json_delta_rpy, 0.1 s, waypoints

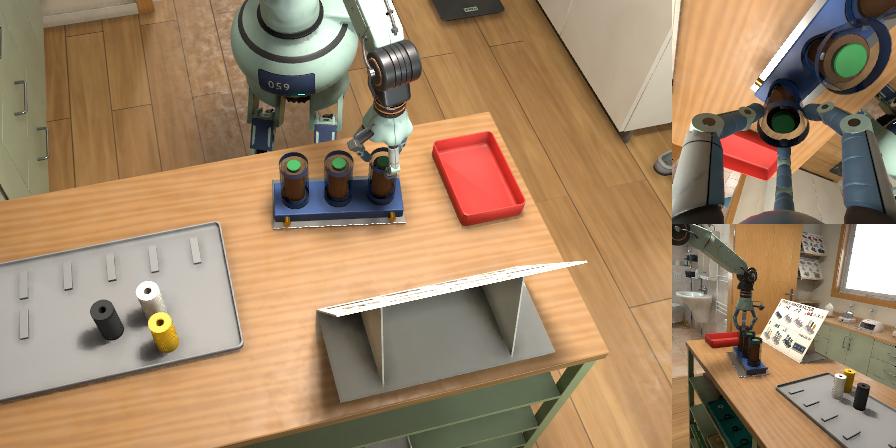R 461 262 151, 0 0 -100, -94 -35 0, 51, tips 0 -34 146, 28 17 146, -29 17 147. Base. Camera 1392 249 1276, -56 -5 -83, -10 99 1

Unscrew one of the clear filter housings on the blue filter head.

{"arm": {"position": {"x": -0.1, "y": 0.6, "z": 0.5}, "grip": 0.25, "thumb": {"thumb_x": 0.0, "thumb_y": 14.0, "thumb_z": -4.0}, "index": {"index_x": -16.0, "index_y": -10.0, "index_z": -6.0}, "middle": {"middle_x": 17.0, "middle_y": -11.0, "middle_z": -6.0}}, "base": {"forward": 0.0, "left": 0.4, "turn_left": 0.0}}
